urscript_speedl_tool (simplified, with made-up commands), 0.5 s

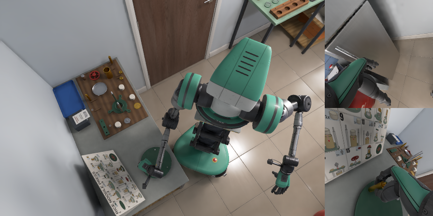R -201 1531 199, -1 100 0, -82 -1 57, 11, tips 12 35 123, 24 58 125, 6 64 124, -10 43 56, -22 42 50. L 614 1490 109, 0 100 1, 18 -1 98, 96, tips 15 12 123, 21 -106 124, 4 -106 125, -13 -107 122, -28 -104 102. Base. Camera 1609, -5 92 39, 100 5 0

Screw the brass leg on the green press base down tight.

right: speedl(in_tool([0.000, 0.000, 0.001, 0.00, 0.01, -0.36]), a=5)
right: rq_move(255)
right: set_thumb([-0.004, -0.021, 0.009])
right: set_index([0.000, 0.006, 0.001])
right: set_middle([0.001, 0.005, 0.002])
right: set_ring([0.000, 0.000, 0.000])
right: set_little([0.000, 0.000, 0.000])
left: speedl(in_tool([0.000, 0.000, 0.000, 0.00, 0.00, 0.00]), a=5)
left: rq_move(0)
left: set_thumb([0.000, 0.000, 0.000])
left: set_index([0.000, 0.000, 0.000])
left: set_middle([0.000, 0.000, 0.000])
left: set_ring([0.000, 0.000, 0.000])
left: set_little([0.000, 0.000, 0.000])
set_base([0.000, 0.000, 0.000])
